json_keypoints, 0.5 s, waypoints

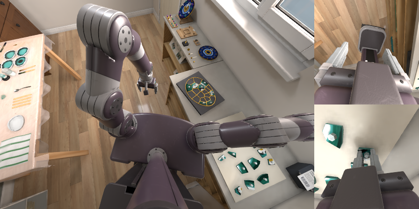R 188 -656 791, 0 1 -100, 84 -54 -1, 21. L 326 126 964, 0 0 -100, 0 -100 0, 94. Base. Camera -4 7 1589, 36 6 -93, 17 -99 0
{"right": {"points": [188.4, -657.3, 911.3, 170.8, -645.4, 791.4, 205.1, -667.6, 791.2]}, "left": {"points": [326.4, 125.6, 1084.4, 326.2, 68.8, 964.4, 326.2, 182.8, 964.5]}, "base": [0.0, 0.0, 0.000]}

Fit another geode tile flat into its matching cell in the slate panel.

{"right": {"points": [188.5, -657.9, 911.2, 179.5, -651.2, 791.3, 196.4, -661.9, 791.2]}, "left": {"points": [326.0, 125.6, 1084.5, 325.9, 68.7, 964.5, 325.9, 182.7, 964.6]}}
